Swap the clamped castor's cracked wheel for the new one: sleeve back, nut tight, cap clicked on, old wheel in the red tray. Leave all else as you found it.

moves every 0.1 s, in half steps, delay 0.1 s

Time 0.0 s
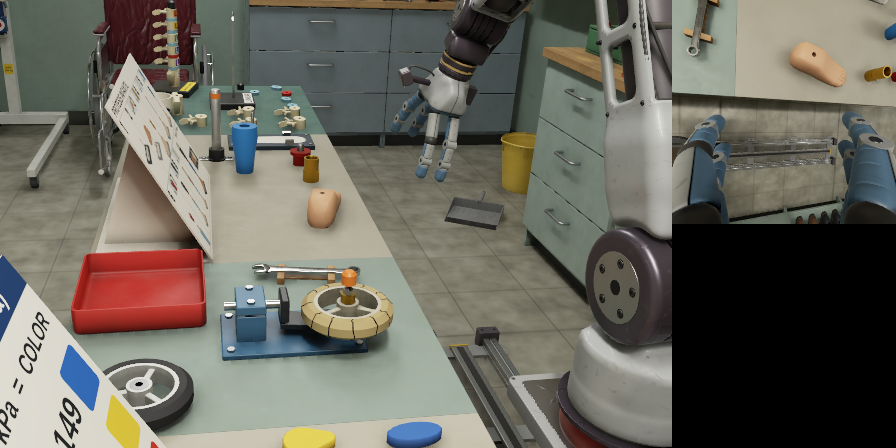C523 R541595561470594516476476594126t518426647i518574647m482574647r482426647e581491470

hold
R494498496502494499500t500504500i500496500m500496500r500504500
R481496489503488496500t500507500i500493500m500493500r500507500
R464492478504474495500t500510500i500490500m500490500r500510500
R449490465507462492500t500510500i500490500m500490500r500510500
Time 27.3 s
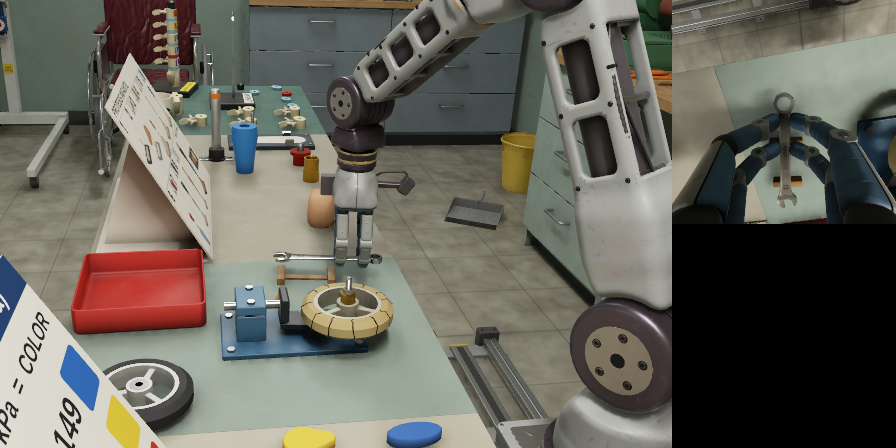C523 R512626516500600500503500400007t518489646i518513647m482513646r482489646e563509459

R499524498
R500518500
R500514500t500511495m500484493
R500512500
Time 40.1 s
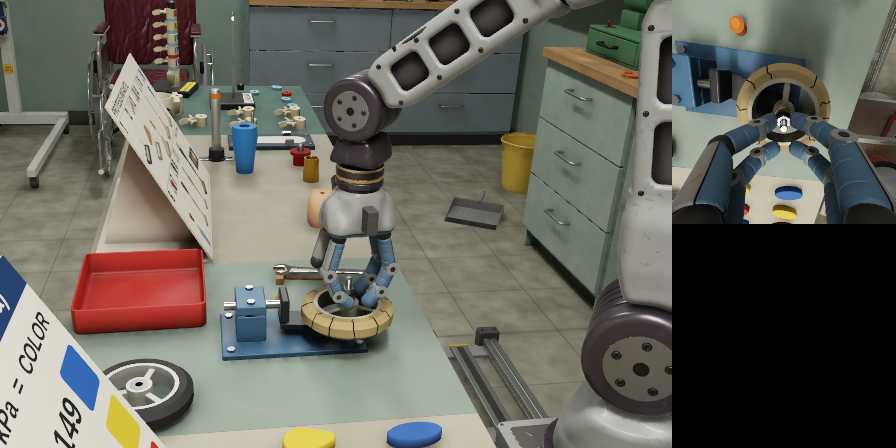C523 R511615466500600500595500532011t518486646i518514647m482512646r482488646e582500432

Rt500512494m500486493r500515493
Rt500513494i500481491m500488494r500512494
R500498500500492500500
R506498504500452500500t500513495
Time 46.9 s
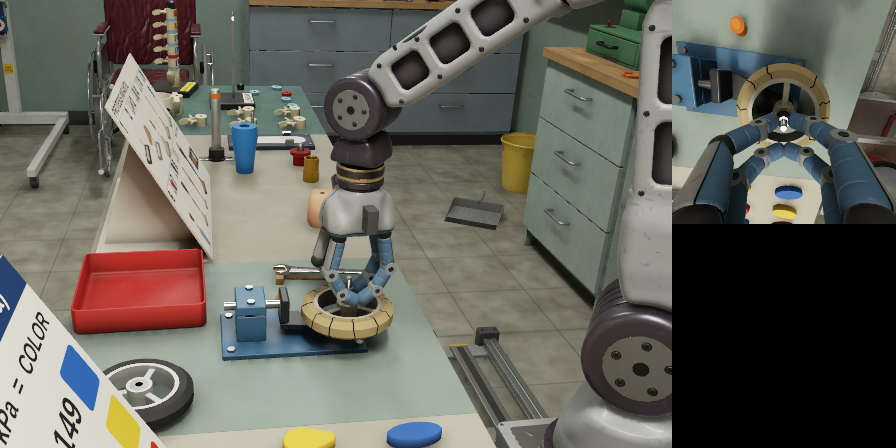C523 R511615466500600500595500532008t519488646i518512646m482505643r482494643e582500432

R514498511500392500500r500511495
R514498513500376500500
R511500517500374500500
R506500520500374500500
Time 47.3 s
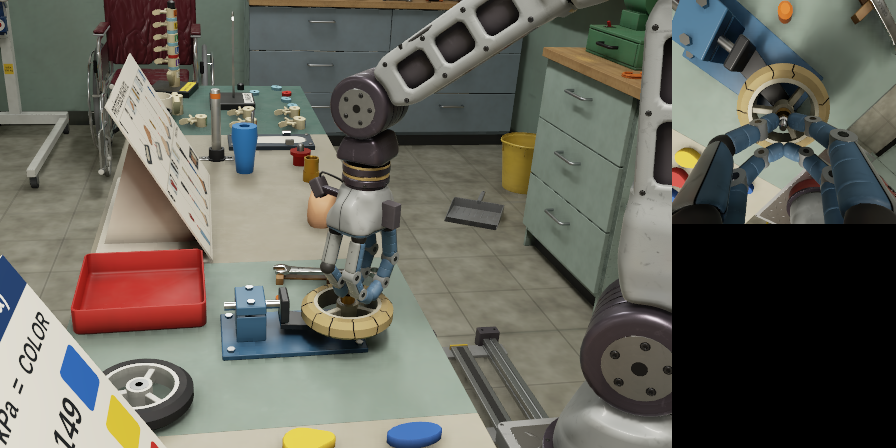C523 R514615468500600500557500582008t519488646i518512646m482505643r482494643e583500432

R501500520500374500500
R498500519501376502500
R494500519501376502500
R491498518500374500500
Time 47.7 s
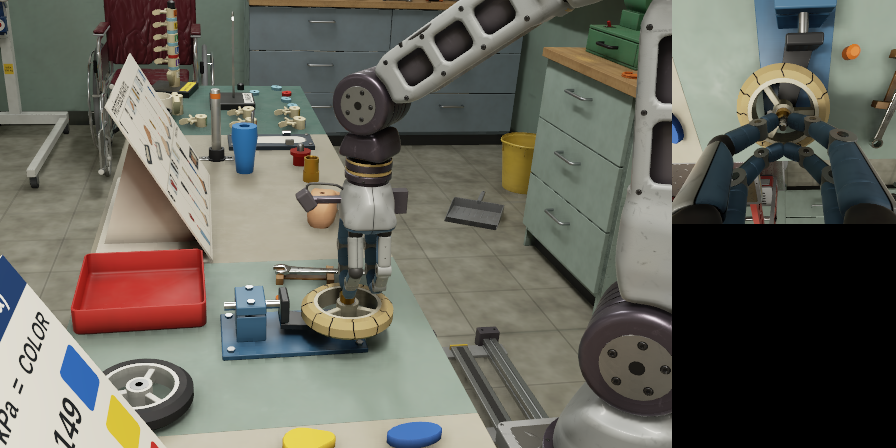C523 R514615472500600500473500596008t519488646i518511646m482505643r482494643e582500433

R488500515500374500500
R484500513500374500500
R481500507501374502500
R481500503501374502500
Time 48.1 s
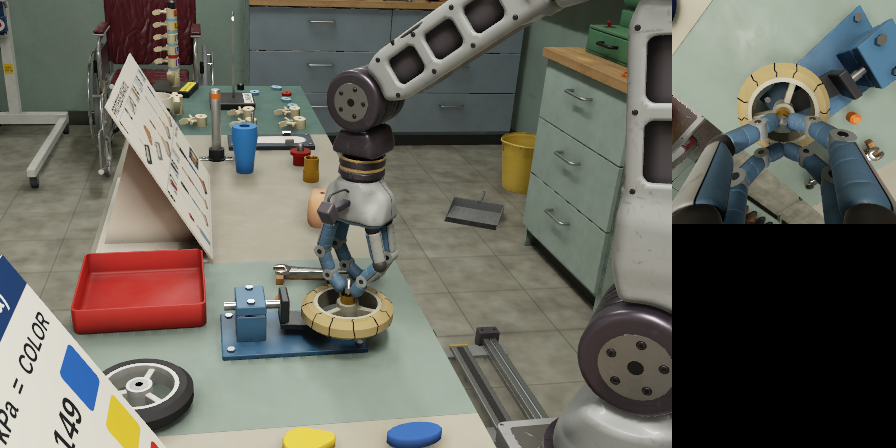C523 R512615475500600500409500541008t519488646i518511646m482505643r482494643e580501434

R482500500500376500500
R482500496502376499500
R482498491502374499500
R485498488501374502500
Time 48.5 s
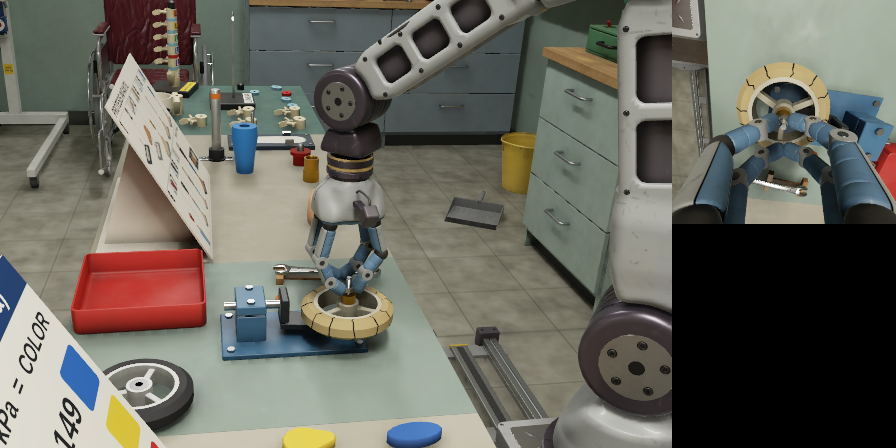C523 R508615474500600500410500456008t519488646i518512646m482505643r482494643e577501436

R488500486500374500500
R494500483500374500500
R495500482500374500500
R500498482500374500500
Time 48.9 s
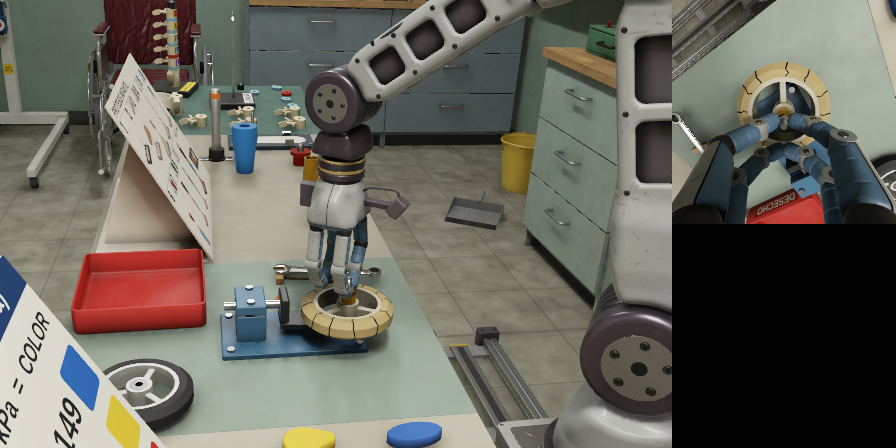C523 R506615472500600500476500403008t519488646i518512646m482505643r482494643e576501435

R504500482500374500500
R509500482500374500500
R509500487500400500500
R505500493500446500500
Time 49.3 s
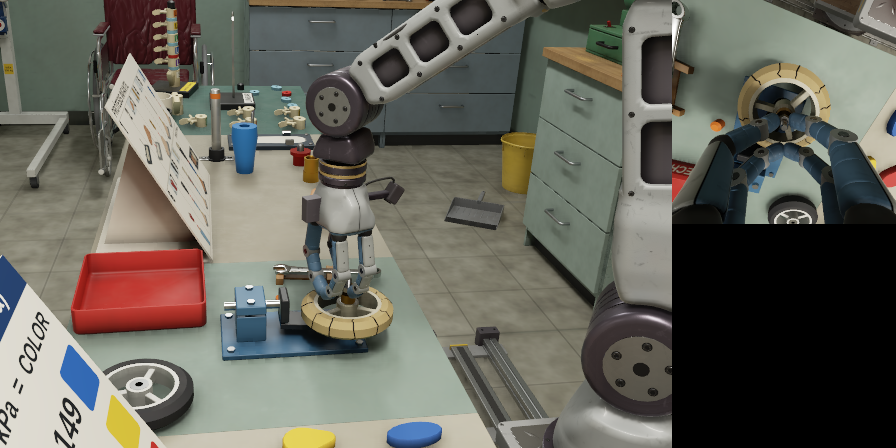C523 R506615468500600500559500419008t519489645i518512646m482505643r482494643e578501434

R502500499500482500500t500506498i500490496m500494498r500506498
R500500500500496500500t500501500i500499500m500499500r500501500
R500500500500498500500t500499500i500501500m500501500r500499500
R500500500500498500500
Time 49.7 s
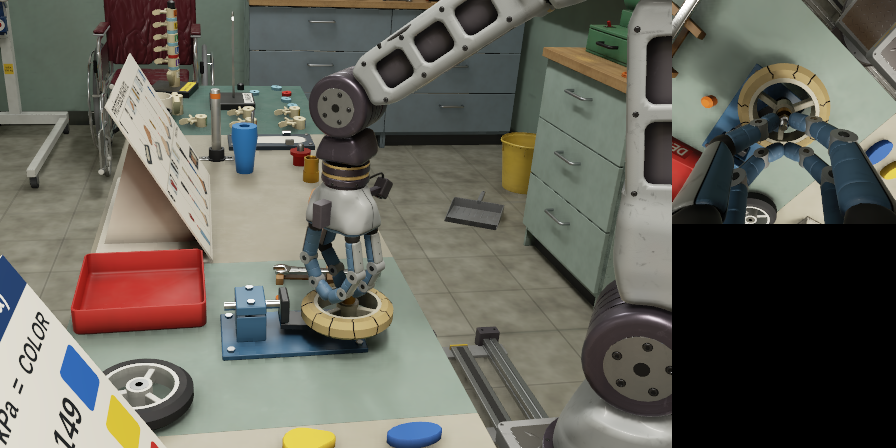C523 R507615467500600500577500436009t519488646i518513646m482506644r482493644e578501434

R498500501500522500500t500499499i500500499m500501499r500499499
R493500508500568500500t500499500i500501500
R491500513500606500500t500496500i500503500m500503500r500497500
R493500517500620500500
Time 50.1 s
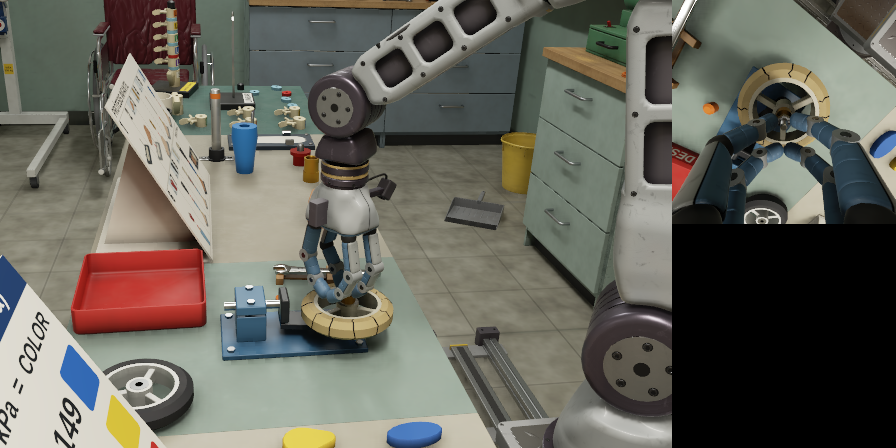C523 R506615468500600500564500423012t519486646i518515646m482507643r482492643e578501434

R496500518500620500500t500498500
R498500519500620500500t500499500i500502500m500506501r500495501
R503500519500620500500m500507502r500494502
R509500518500622500500t500499500m500507502r500494502
